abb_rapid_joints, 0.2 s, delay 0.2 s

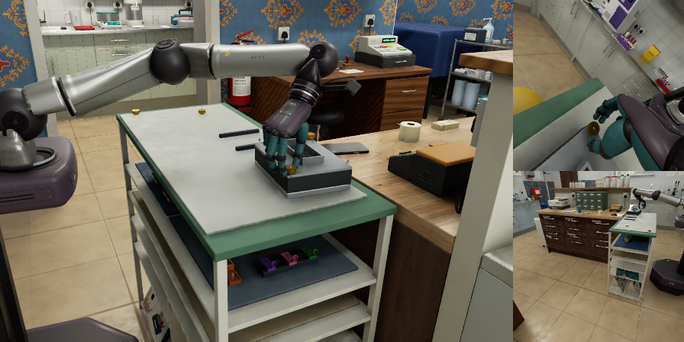R joints -2 74 -77 39 35 110 110, 590 -254 941, 0 0 -100, -89 -46 0, 34, tips 15 22 125, 23 71 126, 6 71 126, -10 40 66, -21 39 60. Torso joints 610. Base. Camera 236 -1030 1294, 32 86 -40, 94 -34 2
MoveAbsJ [-2.2,73.9,-76.7,38.6,35.1,109.7,109.6], vmax, fine, tool0;
g_MoveTo 34.4;
Set_thumb [14.9,21.9,124.6];
Set_index [23.5,71.2,125.5];
Set_middle [6.5,71.4,125.6];
Set_ring [-9.5,40.1,66.0];
Set_little [-21.2,38.9,59.6];
Set_torso [609.6];
Set_base [0.0,0.0,0.0];

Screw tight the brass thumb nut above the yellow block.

MoveAbsJ [-17.1,68.7,-78.4,63.3,30.4,79.3,75.9], vmax, fine, tool0;
g_MoveTo 34.0;
Set_thumb [14.7,22.3,124.5];
Set_index [24.1,71.4,125.5];
Set_middle [6.5,71.5,125.6];
Set_ring [-9.6,39.4,65.5];
Set_little [-21.0,38.9,59.5];
Set_base [0.1,0.0,0.0];
